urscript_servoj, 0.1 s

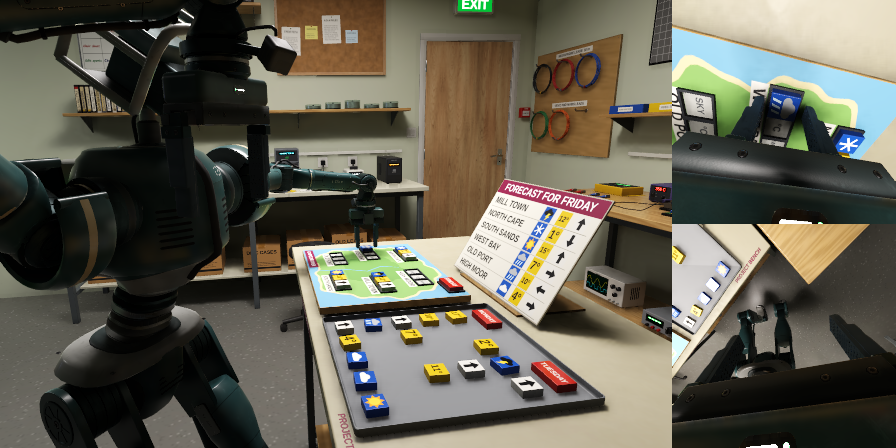R joints 152 45 -119 105 -46 99 -128, 358 -213 366, 0 0 -100, 0 -100 0, 110. L joints 100 109 -106 64 -90 82 -102, 168 752 47, 1 0 -100, 84 54 1, 50. Torso joints 397. Base. Camera 648 -583 433, -40 89 -22, 92 40 -2
servoj([2.6576, 0.7881, -2.0699, 1.8267, -0.8007, 1.7313, -2.2331]) # right
rq_move(0) # right
servoj([1.7449, 1.9061, -1.8465, 1.1165, -1.5634, 1.4386, -1.7831]) # left
rq_move(139) # left
set_torso([0.397])
set_base([0.000, 0.000, 0.0000])

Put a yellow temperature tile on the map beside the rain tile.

servoj([1.7276, 1.9175, -1.7866, 1.1552, -1.5822, 1.4806, -1.7563]) # left
